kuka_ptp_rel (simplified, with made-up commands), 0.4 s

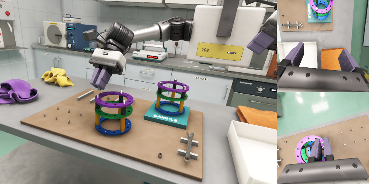R joints 63 56 -61 101 -131 72 48, 627 -355 156, 63 -6 -78, -9 -100 0, 9. L joints 76 31 -52 115 -80 97 -18, 435 64 296, -7 -45 -89, -98 19 -2, 94. Torso joints 338. Camera 1055 -87 317, -89 -29 -34, -34 94 8

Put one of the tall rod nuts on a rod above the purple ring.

R: PTP_REL {A1 1.02, A2 -1.77, A3 -1.31, A4 -3.09, A5 -0.16, A6 -1.11, A7 -0.73}
R: GRIP(6.8)
L: PTP_REL {A1 -0.07, A2 0.02, A3 -0.01, A4 0.14, A5 -0.01, A6 -0.05, A7 0.10}
